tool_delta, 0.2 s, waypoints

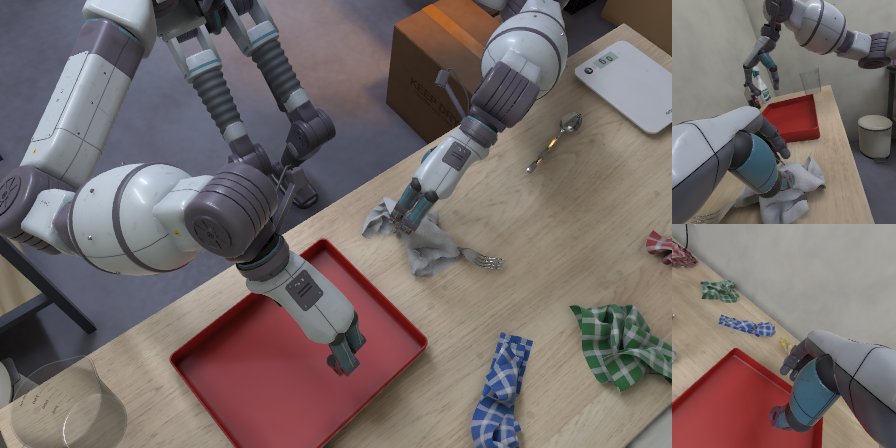R -21 783 277, 0 100 0, 72 0 -70, 57, tips 21 19 153, 30 96 155, 6 96 155. L 122 875 536, -38 92 -11, 42 28 87, 22, tips 21 -37 153, 29 -79 155, 6 -80 154. Base. Camera 1790, 0 87 50, 100 0 0

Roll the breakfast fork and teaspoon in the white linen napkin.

R500500500500500500501t500500500i500500500m500500500 L500500500501499497499t500500500i500500500m500500500 B500500500
